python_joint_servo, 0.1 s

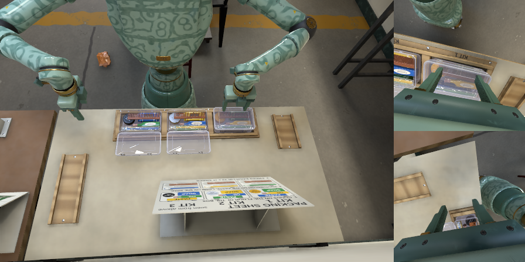R joints 58 61 -58 121 115 -120 5, 396 -291 131, 0 0 -100, -100 0 0, 60. L joints 53 64 -66 124 99 -105 90, 364 283 66, 0 0 -100, 0 100 0, 76. Torso joints 353. Base. Camera 871 47 883, -44 8 -89, 6 100 6
right.servo_j([1.018, 1.073, -1.005, 2.117, 2.014, -2.102, 0.083])
right.gripper.move(0.060)
left.servo_j([0.919, 1.116, -1.152, 2.167, 1.731, -1.829, 1.565])
left.gripper.move(0.076)
torso.move(0.353)
base.move(0.000, 0.000, 0.000)

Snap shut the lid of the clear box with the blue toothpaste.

right.servo_j([1.017, 1.073, -1.004, 2.116, 2.013, -2.100, 0.081])
left.servo_j([0.900, 1.099, -1.162, 2.145, 1.701, -1.819, 1.557])
